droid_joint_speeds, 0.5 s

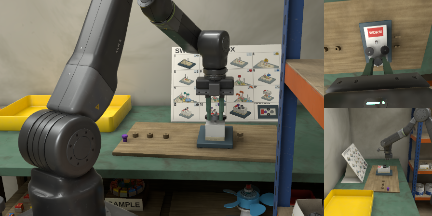R joints -5 43 78 0 59 -24, 605 -17 101, 1 0 -100, 48 -88 0, 25. Torso joints 440. Base. Camera -322 -582 467, 73 61 -30, 63 -77 -4

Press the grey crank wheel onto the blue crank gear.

[0.00, -0.02, -0.01, 0.00, 0.03, -0.17, 1.00, 0.000, 0.000, 0.000, 0.000]
